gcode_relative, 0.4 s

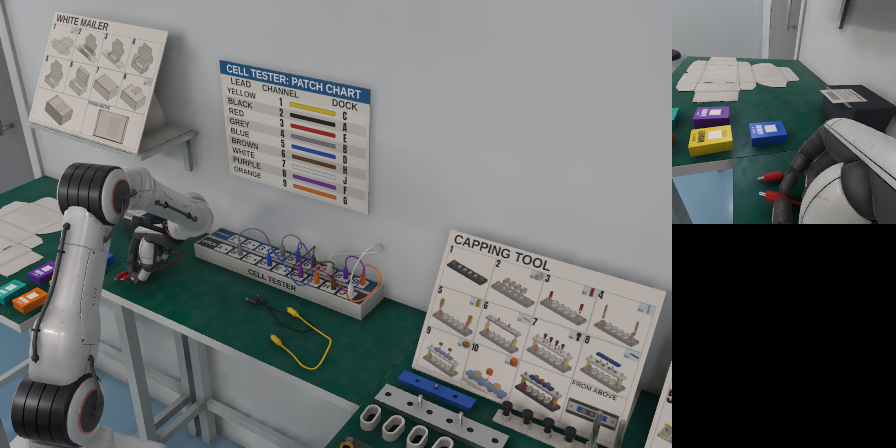R 626 229 12, -31 35 -88, 74 67 1, 0, tips 25 52 154, 26 79 156, 9 62 93, -14 58 83, -30 58 75. Base. Camera -620 -691 983, 83 26 -49, 29 -96 -1

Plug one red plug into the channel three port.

G91 G1 X-0.2 Y-0.2 Z19.6
M100 (thumb) 0.8 1.1 -0.6
M100 (index) 0.6 -1.2 0.0
M100 (middle) 0.0 1.7 -2.4
M100 (ring) -1.0 1.3 -2.2
M100 (little) -0.6 1.0 -2.1
